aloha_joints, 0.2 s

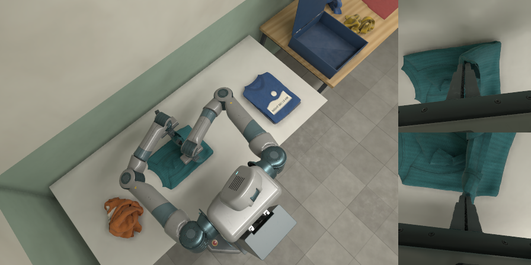R joints 76 18 -91 128 78 -98 111, 393 -30 974, 0 -9 -100, 0 -100 9, 2. L joints 70 12 -74 90 72 -96 73, 601 -29 974, -1 -9 -100, 0 -100 9, 4. Torso joints 804. Base. Camera 94 192 2425, 26 -23 -94, -67 -74 -1
[1.220, 0.213, -1.294, 1.575, 1.249, -1.681, 1.282, 0.03, 1.334, 0.306, -1.595, 2.236, 1.364, -1.714, 1.929, 0.02, 0.804, 0.000, 0.000, 0.000]

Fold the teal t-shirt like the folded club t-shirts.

[1.222, 0.207, -1.296, 1.570, 1.248, -1.683, 1.283, 0.00, 1.333, 0.313, -1.595, 2.241, 1.362, -1.712, 1.927, 0.00, 0.804, 0.000, 0.026, 0.001]
